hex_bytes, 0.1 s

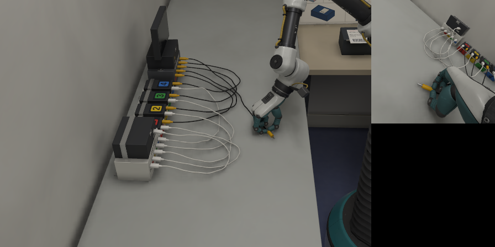R 185 970 1162, 4 99 -14, -97 0 -25, 0, tips 18 37 105, 20 53 108, 6 44 67, -10 40 60, -21 40 54. Base. Camera 1815, -5 62 79, 100 8 0

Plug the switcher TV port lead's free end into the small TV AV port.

8028027F5800800800FEC8068197EE8037E57EC8008007EE8008008007FE8077F3800800800
